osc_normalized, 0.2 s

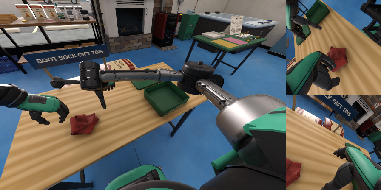R 486 11 132, 0 0 -100, 98 -19 0, 96, tips 15 -12 123, 21 105 124, 4 106 126, -13 107 122, -27 101 104. L 438 224 110, 0 26 -97, -14 96 26, 28, tips 15 -25 124, 21 -68 125, 4 -68 125, -13 -69 122, -27 -71 109. Base. Camera 137 -30 487, 62 -28 -73, -36 -93 5

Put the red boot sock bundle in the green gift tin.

[-0.061, 0.247, -0.005, 0.000, 0.000, 0.000, -1.00, 0.000, 0.000, 0.000, 0.000, 0.000, 0.000, 0.000, 0.000, 0.000, 0.000, 0.000, 0.000, 0.000, 0.000, 0.000, 0.010, 0.275, 0.027, -0.082, -0.034, 0.154, 0.41, 0.000, 0.000, 0.000, 0.000, 0.000, 0.000, 0.000, 0.000, 0.000, 0.000, 0.000, 0.000, 0.000, 0.000, 0.000, 0.000, 0.000, 0.000]
